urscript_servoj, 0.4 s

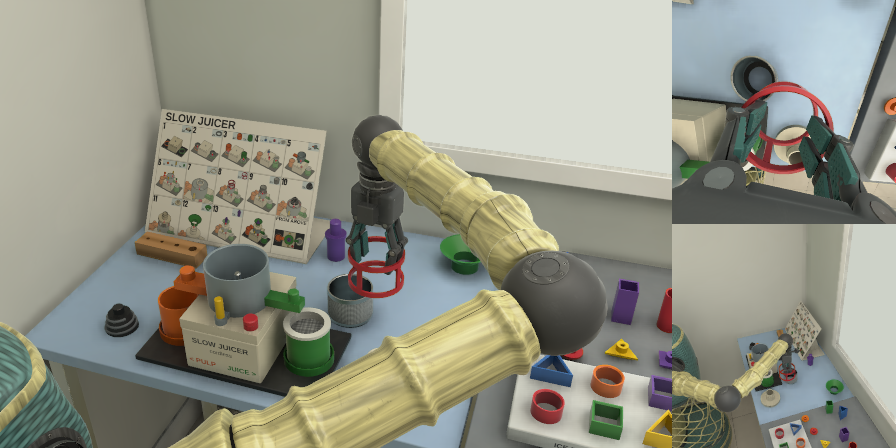R joints 120 52 66 100 -73 -88 -126, 748 -306 187, 0 0 -100, -18 -98 0, 58. Torso joints 504. Base. Camera -293 -594 926, 80 28 -53, 32 -95 -1
servoj([2.0870, 0.9108, 1.1566, 1.7478, -1.2682, -1.5272, -2.1971])
rq_move(122)
set_torso([0.504])
set_base([0.000, 0.000, 0.0000])

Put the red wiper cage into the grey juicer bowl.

servoj([2.1701, 0.8448, 1.2033, 1.7936, -1.1692, -1.5888, -2.0840])
rq_move(119)
set_base([0.000, 0.000, -0.0001])
